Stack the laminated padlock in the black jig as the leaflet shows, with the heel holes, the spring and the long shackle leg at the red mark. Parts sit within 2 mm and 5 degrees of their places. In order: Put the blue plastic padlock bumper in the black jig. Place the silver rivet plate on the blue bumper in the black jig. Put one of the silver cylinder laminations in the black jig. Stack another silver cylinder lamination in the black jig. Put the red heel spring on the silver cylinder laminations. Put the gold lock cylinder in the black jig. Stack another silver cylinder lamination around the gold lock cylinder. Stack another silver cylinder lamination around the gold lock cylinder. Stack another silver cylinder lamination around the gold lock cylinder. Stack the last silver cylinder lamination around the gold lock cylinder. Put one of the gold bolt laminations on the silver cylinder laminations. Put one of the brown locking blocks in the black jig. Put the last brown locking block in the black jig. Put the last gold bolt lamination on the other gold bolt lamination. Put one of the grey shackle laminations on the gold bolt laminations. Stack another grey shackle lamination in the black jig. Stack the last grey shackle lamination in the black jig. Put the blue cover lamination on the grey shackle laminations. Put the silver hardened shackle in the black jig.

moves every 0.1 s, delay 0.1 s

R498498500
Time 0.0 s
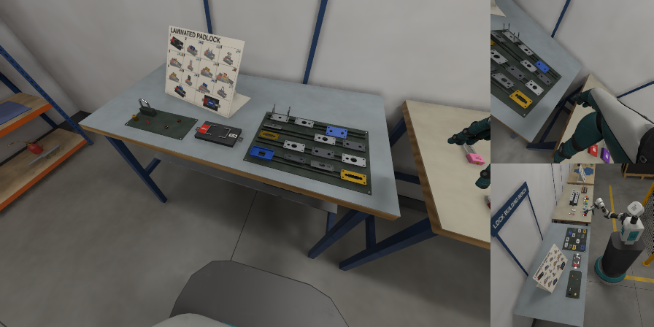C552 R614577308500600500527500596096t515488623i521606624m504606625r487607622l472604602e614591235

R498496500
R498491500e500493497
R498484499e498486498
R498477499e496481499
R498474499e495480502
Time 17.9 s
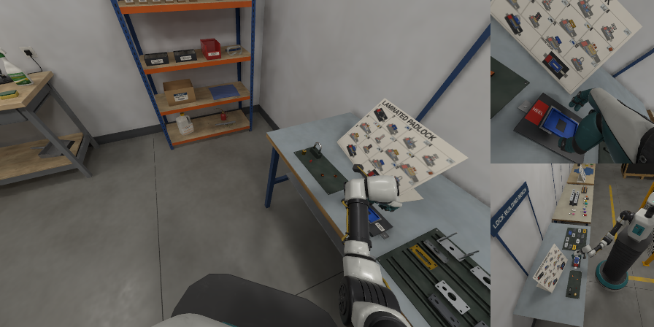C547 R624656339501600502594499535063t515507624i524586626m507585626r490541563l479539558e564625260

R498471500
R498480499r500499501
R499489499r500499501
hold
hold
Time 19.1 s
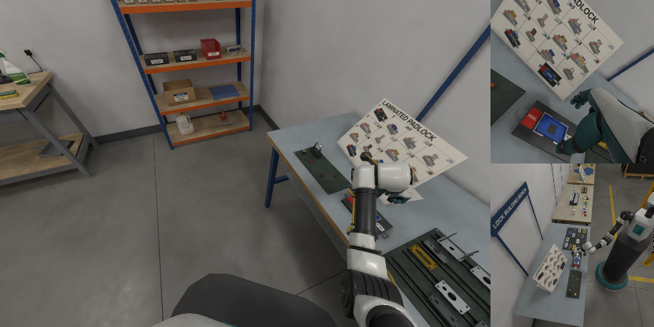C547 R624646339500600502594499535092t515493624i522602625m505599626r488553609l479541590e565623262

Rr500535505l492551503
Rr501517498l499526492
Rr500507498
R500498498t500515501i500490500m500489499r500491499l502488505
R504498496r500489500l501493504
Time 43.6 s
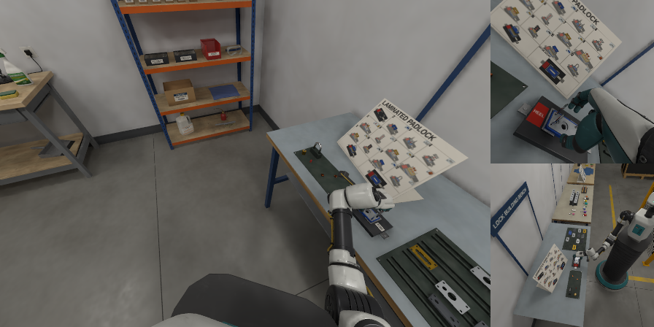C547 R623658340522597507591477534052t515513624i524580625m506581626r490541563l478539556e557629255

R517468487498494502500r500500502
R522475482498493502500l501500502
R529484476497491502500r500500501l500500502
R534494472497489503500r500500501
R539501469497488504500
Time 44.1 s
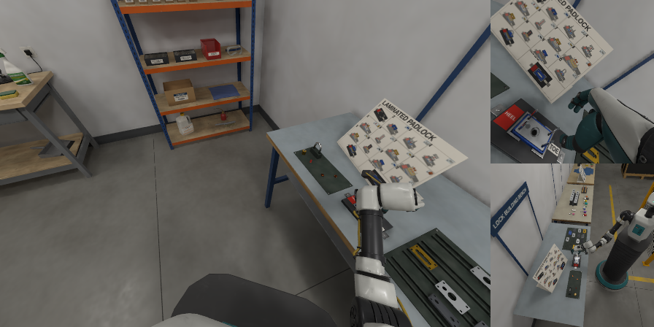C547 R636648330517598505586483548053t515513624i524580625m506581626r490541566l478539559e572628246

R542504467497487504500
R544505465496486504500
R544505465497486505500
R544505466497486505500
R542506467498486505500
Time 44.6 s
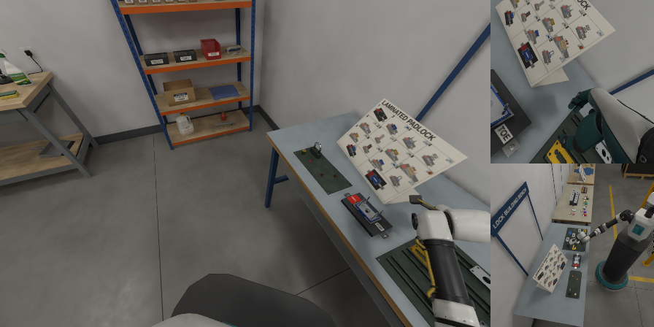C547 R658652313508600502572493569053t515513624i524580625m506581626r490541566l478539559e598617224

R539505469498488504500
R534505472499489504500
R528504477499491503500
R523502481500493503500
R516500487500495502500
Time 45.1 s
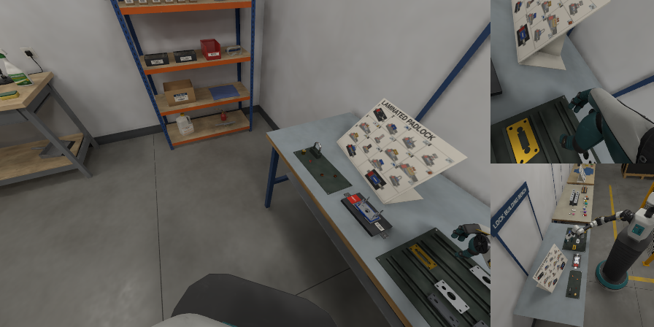C547 R675655299501600500559499581053t515513624i524580625m506581626r490541566l478539559e610603216

R511499491500496501500
R504498496
R501498498
hold
hold
hold
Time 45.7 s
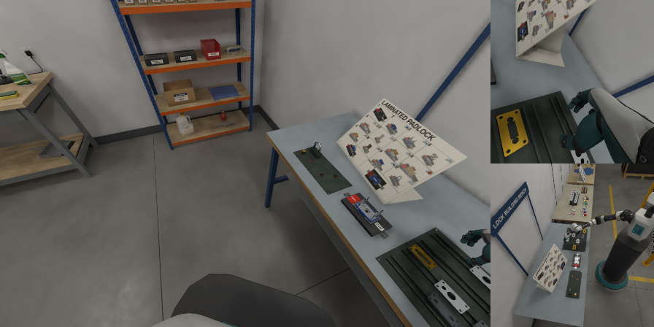C547 R678655297500600500556500583053t515513624i524580625m506581626r490541566l478539559e612601215

B502502495
B506506484
B510511471
B515515458
B519519447
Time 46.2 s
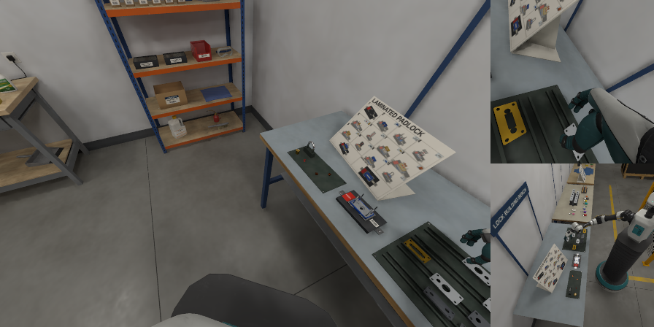C547 R677655297500600500556499583053t515513624i524580625m506581626r490541566l478539559e611601216

B523523438
R499499501 B525526430
B527527425
B528527423
B529527424
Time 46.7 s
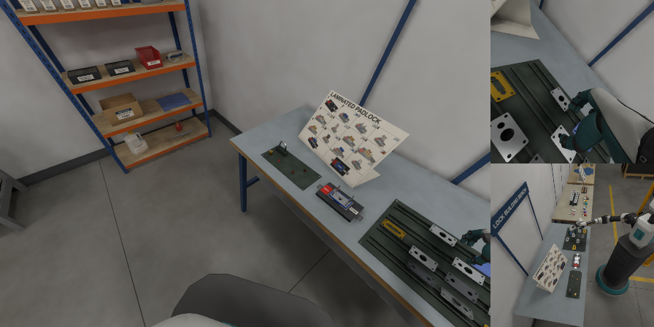C547 R678655297500600500556500583053t515513624i524580625m506581626r490541566l478539559e612601216

B527526428
B525524432
B522521439
B518519448
B514514461
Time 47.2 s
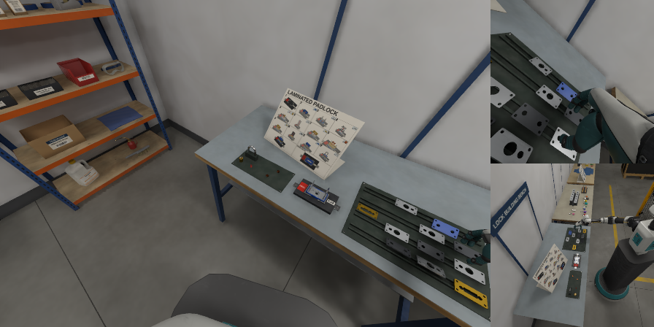C547 R679656296500600500556500583053t515513624i524580625m506581626r490541566l478539559e612601215

B510510473
B505505487
hold
hold
hold
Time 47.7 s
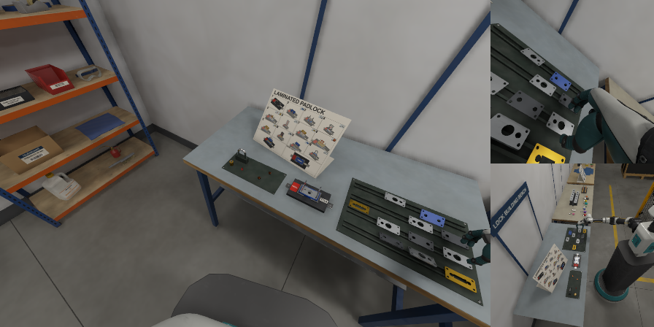C547 R678656297500600500556500583053t515513624i524580625m506581626r490541566l478539559e612601215

hold
hold
hold
hold
hold
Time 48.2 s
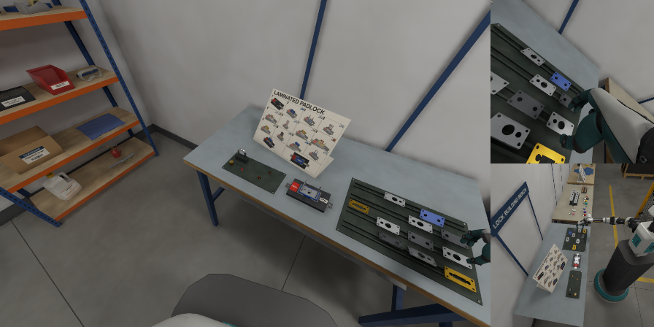C547 R678655297500600500556500583053t515513624i524580625m506581626r490541566l478539559e612601215

R499499500
R499501500
R499506501
R499512501
R499516501
R500515500
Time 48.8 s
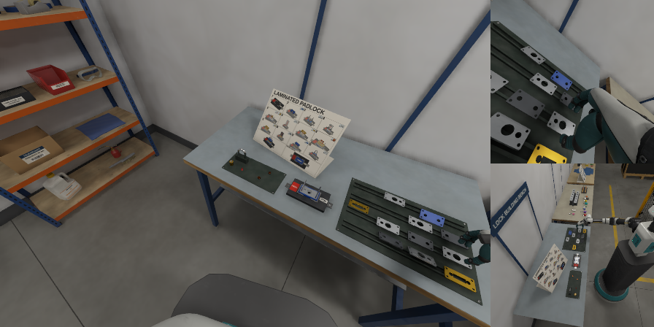C547 R678660297500600500556500583053t515513624i524580625m506581626r490541566l478539559e610604218

R500512500
R499508500
hold
hold
R499498500
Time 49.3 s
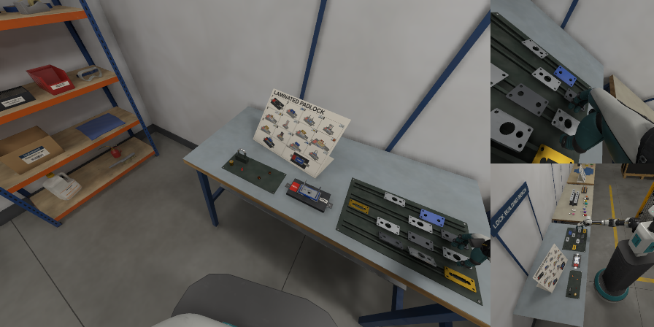C547 R679665297500600500556500583053t515513624i524580625m506581626r490541566l478539559e608606221

hold
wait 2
R499501500500499500500
R499504500
R499507501
R499509501499500500500
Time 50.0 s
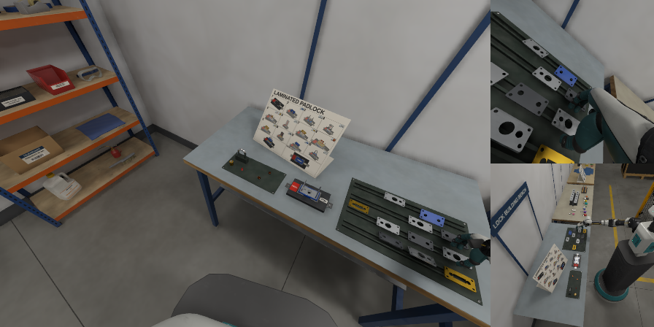C547 R679667297500600500555500584053t515513624i524580625m506581626r490541566l478539559e608607222

R499508501
R499505500
R499502500
hold
hold
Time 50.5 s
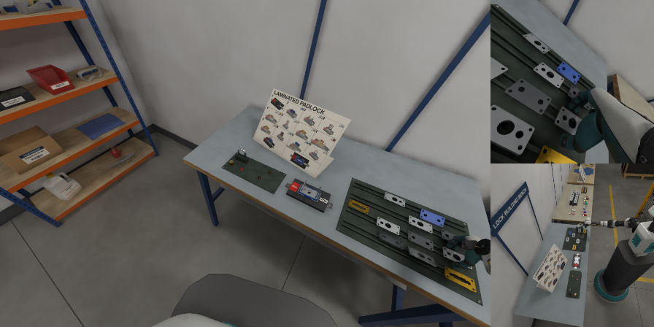C547 R679670298500600499555501584053t515513624i524580625m506581626r490541566l478539559e607608225

hold
Rt500512500i500488500m500488500
hold
Rt500501500i499499500m500499500
Rt500506499i499499499m500499499r500500499
Rt501515497i499494499m500495498r500500497l501500498
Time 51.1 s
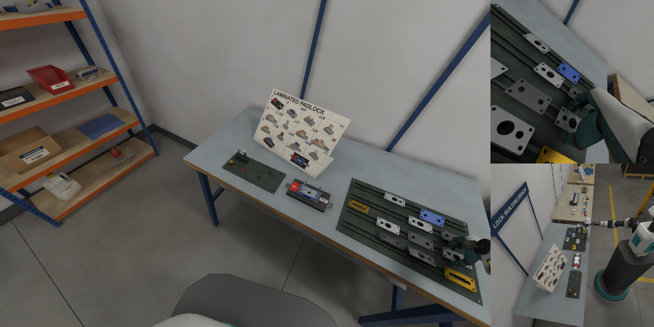C547 R679670298500600499555501584040t515519624i524574626m506574626r490541566l478539559e607608225

Rt502522495i499489498m500489497
Ri499489498r500500497l501500497
Rt502521495i499488498m499488497r500500497
Rl501500498
Rm499489497r500500497l500500498
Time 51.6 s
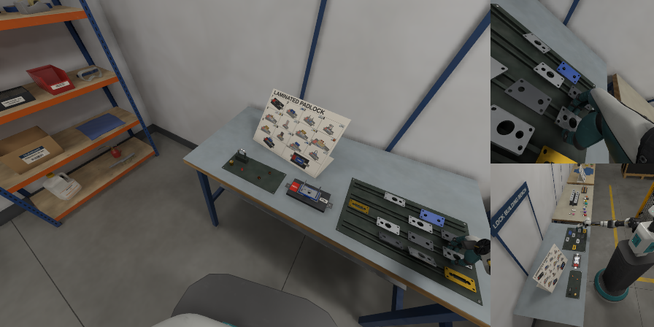C547 R679670298500600499555500584035t515522624i524572626m506572625r490540561l479539556e607608225

R498494499i499489497l500500498
R498488499
R499478500r500501497l500501498
R499467500
R499459500
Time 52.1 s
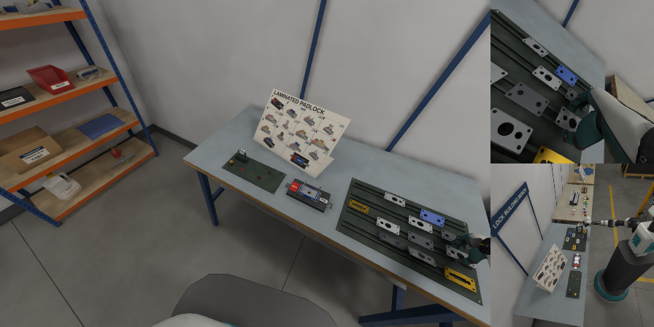C547 R679663298500600499555500584035t515522624i524571625m506571625r490541557l478540552e609605221

R498458500r500501499l500501499
R498463499
R499472499
R499483500r499501499l500501499
hold
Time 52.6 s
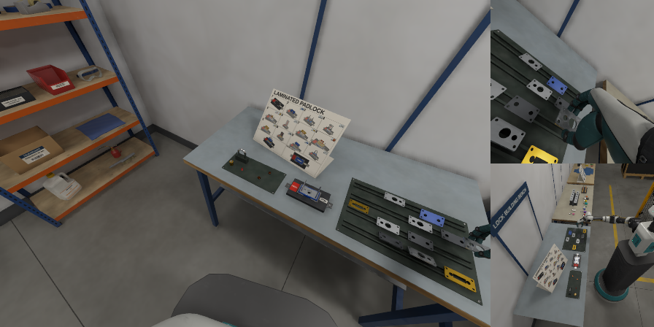C547 R679648298500600499555500584035t515522624i524571625m506571625r490542557l478541551e614598216

hold
hold
B501502500
B502509502
R498497500 B505519503
B508529505
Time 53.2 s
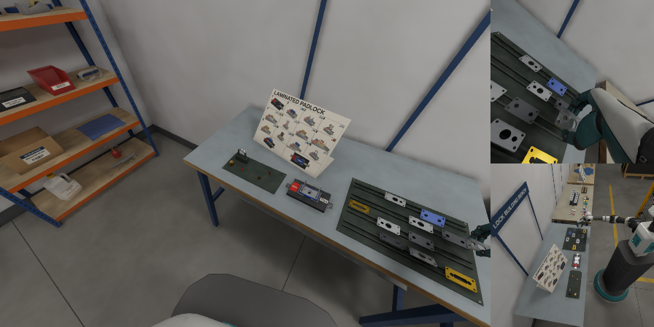C547 R678648298499600500555501584035t515522624i524571625m506571625r489543556l478542551e611597217

B511538506
B513547508
B514553509
B515558510
B517562511
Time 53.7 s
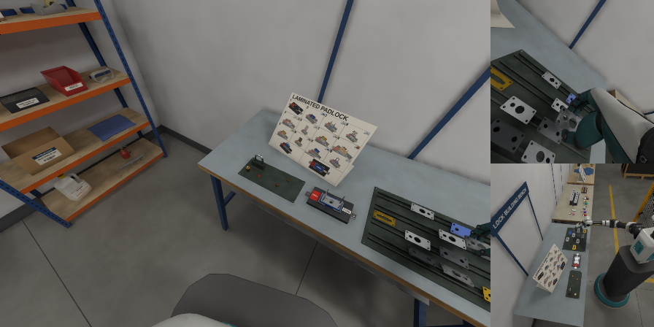C547 R678647298500600499555501584035t515522624i524571625m506571625r489543556l478542551e611597218

B518565512
B518566512
R498498500 B517566511
B517564511
B516560510
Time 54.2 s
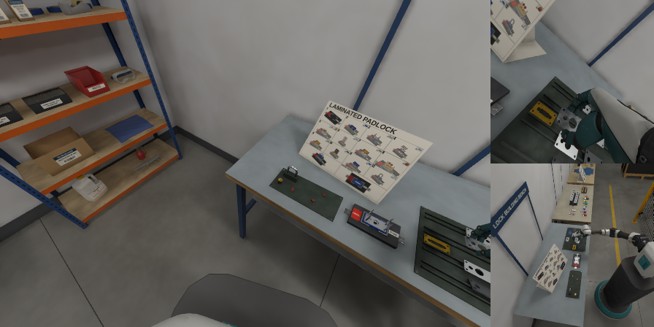C547 R679647298500600499555501584035t515522624i524571625m506571625r489543556l478542551e612597217

B515555509
B512547508
B510540507
B508531506
B506522504
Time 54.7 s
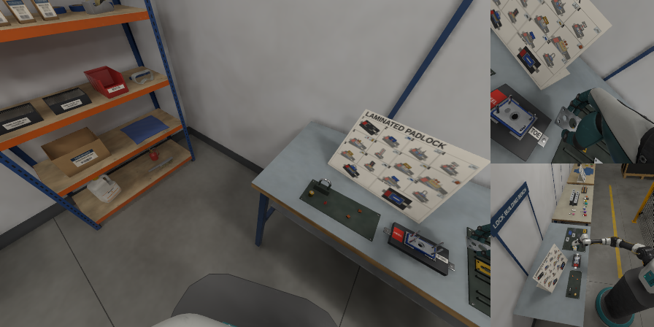C547 R680647297500600499555501584035t515522624i524571625m506571625r489543556l478542551e615597215

B504511502
hold
hold
hold
hold
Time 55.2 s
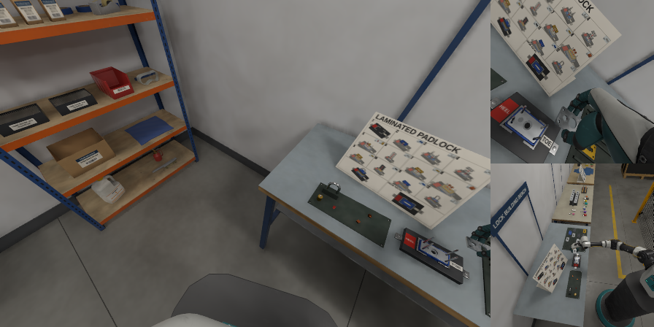C547 R679648298500600499555501584035t515522624i524571625m506571625r489543556l478542551e614597216

hold
hold
hold
hold
R495498500500501500500
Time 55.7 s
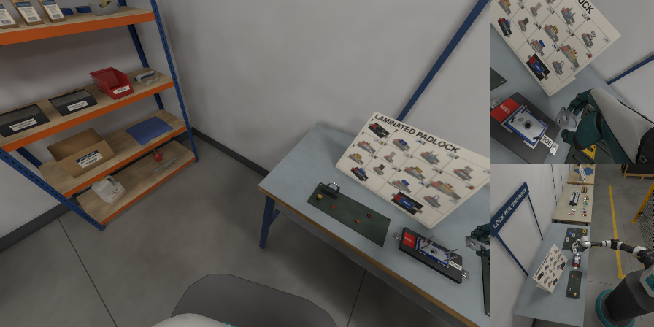C547 R679647298500600499555501584035t515522624i524571625m506571625r489543556l478542551e615597215

R489498502
R483499503500503500500t501522495r500501500
R478500505500504500500
R475503505500504500500
R475505506501504500500
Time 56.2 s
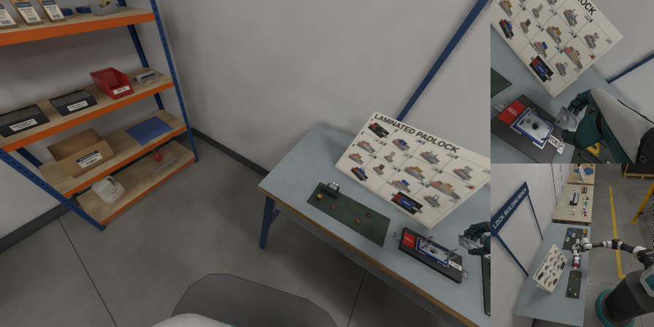C547 R672648300500600499559501581035t514522625i524571625m506572625r490543556l478542551e613599212

R476507505500504500500
R477506505500504500500
R481505504500503500500
R486503503
R493500501500501500500
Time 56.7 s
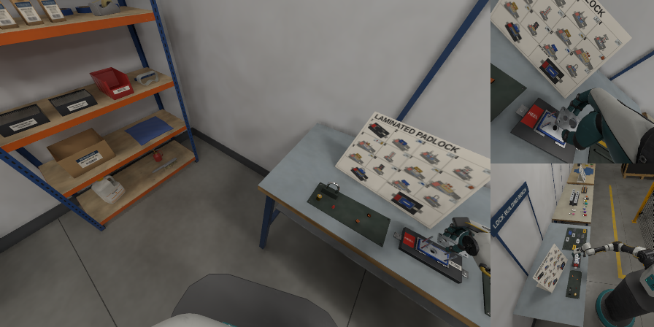C547 R662651302500600500563500577035t514522625i524571625m506572625r490543556l478542551e609604211

R497499500
hold
hold
hold
hold
R499500501498501499500
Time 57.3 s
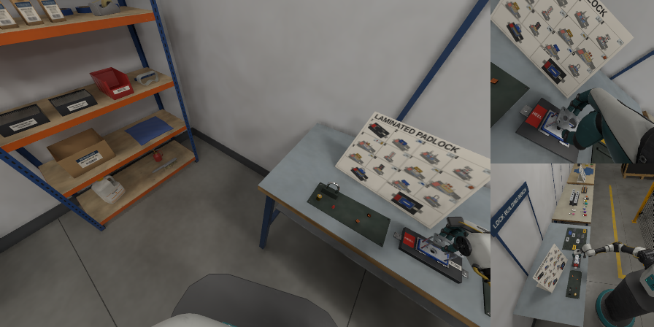C547 R660652302500600500564500577035t514522625i524571625m506572625r490543556l478542551e608605211

R499503502496501498500
R498504502497501498500
R498504501
R499504500
R499504500
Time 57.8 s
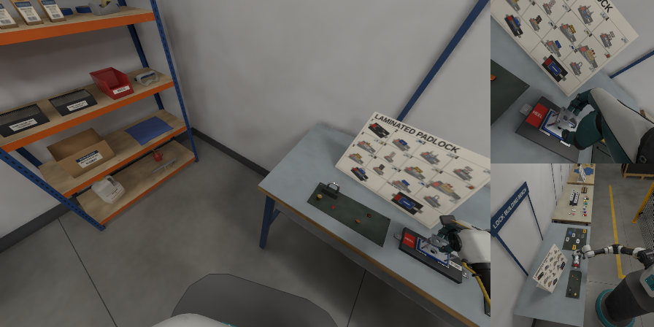C547 R660655303502600496565502576035t514522625i524571625m506572625r490543556l478542551e605609214

R499504500
R499504500
R498504500500499499500
R498504500
R498504499500499500500
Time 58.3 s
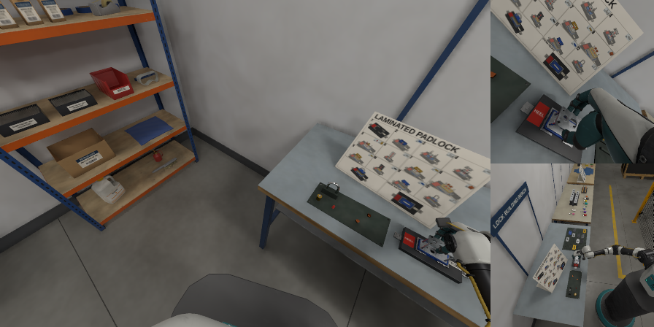C547 R660658303503600496565501576035t514522625i524571625m506572625r490543556l478542551e604611215

R498504499t503522494
R498504500
R499504500
R499503500
R499503500
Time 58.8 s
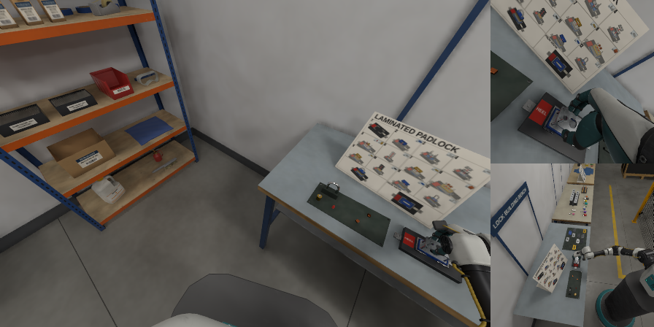C547 R660661302502600496564501577035t515522624i524571625m506572625r490543556l478542551e603612215

R499504500
R499504500
R498504500
R498504500
R499504500
